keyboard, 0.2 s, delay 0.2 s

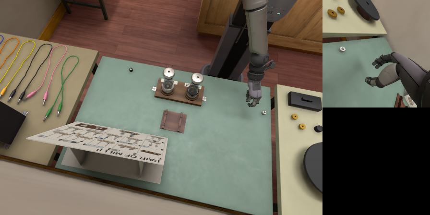R 421 786 398, -1 100 0, 9 0 -100, 36, tips 13 15 104, 20 64 106, 5 64 105, -8 34 56. Base. Camera 897, 1 91 41, 100 -2 0

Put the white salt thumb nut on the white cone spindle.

> d35 f14 s7 q1
